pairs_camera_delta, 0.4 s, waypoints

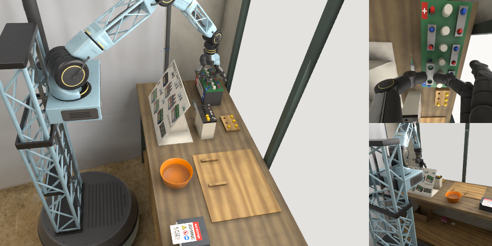R 141 -272 1784, -3 73 68, 98 -11 17, 12, tips 0 -19 158, 30 100 174, 0 16 160, -30 100 173. Base. Camera 1168, 8 -73 -68

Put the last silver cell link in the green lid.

position x=-1 y=+3 z=+5 rotation rx=+0.3 ry=+0.2 rz=-0.3 grip=-12 thumb thumb_x=+0 thumb_y=+3 thumb_z=-1 index index_x=+0 index_y=+0 index_z=+0 middle middle_x=+0 middle_y=-5 middle_z=-2 ring ring_x=+0 ring_y=+0 ring_z=+0 | base forward=+0 left=+0 turn_left=+0.0
